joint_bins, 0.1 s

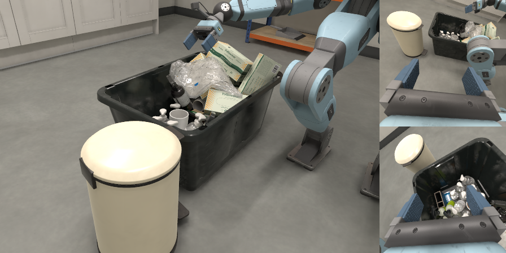R joints -33 3 40 108 65 -42 139, 287 -572 488, 81 -6 -58, -20 -96 -19, 94. L joints -5 9 -15 106 70 -76 108, 424 70 566, 4 -91 -40, -100 -6 3, 94. Torso joints 97. Camera 1148 73 805, -68 -51 -53, -63 78 5

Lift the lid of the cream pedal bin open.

128 128 128 129 128 128 129 255 128 128 128 129 128 128 129 255 125
